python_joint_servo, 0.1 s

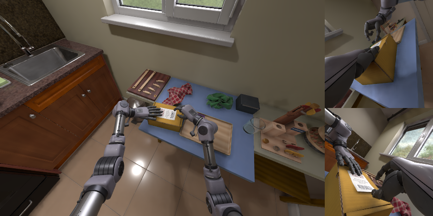R joints 13 3 105 50 -50 -38, 620 -149 121, 55 42 -72, 61 38 69, 16, tips 15 24 124, 22 67 125, 5 44 74, -11 40 66, -27 38 59. L joints 47 -5 49 55 -85 -81, 636 42 32, 6 -37 -93, -10 92 -37, 30, tips 56 -104 74, 30 -143 97, 5 -154 101, -20 -145 97, -44 -122 85. Torso joints 462. Base. Head -6 54. Camera 233 -8 718, 58 -6 -81, -11 -99 0
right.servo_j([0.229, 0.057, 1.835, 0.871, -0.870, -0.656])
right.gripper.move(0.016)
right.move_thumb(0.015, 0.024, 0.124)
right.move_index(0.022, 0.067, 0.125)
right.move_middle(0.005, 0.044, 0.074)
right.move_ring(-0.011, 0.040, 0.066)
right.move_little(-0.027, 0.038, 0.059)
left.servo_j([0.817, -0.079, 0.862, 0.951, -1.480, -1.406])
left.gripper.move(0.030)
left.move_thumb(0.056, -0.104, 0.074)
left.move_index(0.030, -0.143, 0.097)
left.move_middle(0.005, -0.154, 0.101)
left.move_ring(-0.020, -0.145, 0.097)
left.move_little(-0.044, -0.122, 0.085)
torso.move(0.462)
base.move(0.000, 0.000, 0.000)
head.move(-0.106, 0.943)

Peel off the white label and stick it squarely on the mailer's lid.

right.servo_j([0.208, 0.152, 1.828, 1.008, -0.805, -0.657])
right.gripper.move(0.014)
right.move_thumb(0.015, 0.026, 0.124)
right.move_middle(0.005, 0.043, 0.074)
right.move_ring(-0.011, 0.040, 0.065)
left.servo_j([0.811, -0.090, 0.863, 0.894, -1.477, -1.382])
left.gripper.move(0.015)
left.move_index(0.029, -0.138, 0.102)
left.move_middle(0.005, -0.144, 0.112)
left.move_ring(-0.019, -0.139, 0.102)
